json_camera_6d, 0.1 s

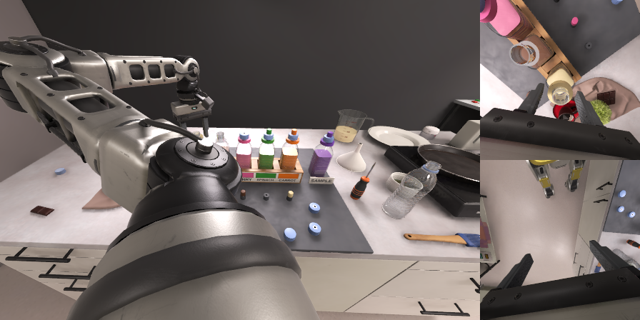R 308 109 -8, 0 80 60, -28 -58 77, 110. L -152 -83 581, -1 80 60, -81 34 -47, 60. Base. Head 74 37. Camera 462, 0 -80 -60
{"right": {"position": [0.308, 0.109, -0.008], "rotation": [-0.960, 0.167, -0.224, -0.280, -0.575, 0.769], "gripper": 0.110}, "left": {"position": [-0.152, -0.083, 0.581], "rotation": [0.580, 0.489, -0.652, -0.815, 0.342, -0.468], "gripper": 0.060}, "base": [0.000, 0.000, 0.000], "head": [1.287, 0.642]}

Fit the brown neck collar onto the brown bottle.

{"right": {"position": [0.308, 0.109, -0.008], "rotation": [-0.960, 0.168, -0.224, -0.280, -0.575, 0.769], "gripper": 0.110}, "left": {"position": [-0.152, -0.091, 0.576], "rotation": [0.590, 0.485, -0.646, -0.807, 0.349, -0.476], "gripper": 0.060}, "base": [0.000, 0.000, 0.000], "head": [1.285, 0.642]}
